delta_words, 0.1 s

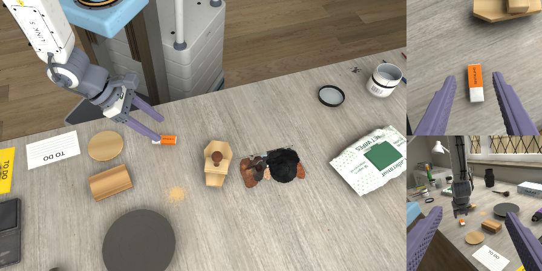R -582 366 511, 93 10 -36, -37 21 -90, 80. L -116 628 433, 60 80 -4, -6 0 -100, 46. Camera 690, 0 84 55, 100 1 0

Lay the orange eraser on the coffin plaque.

R right 0 L right 0 tipaway 0
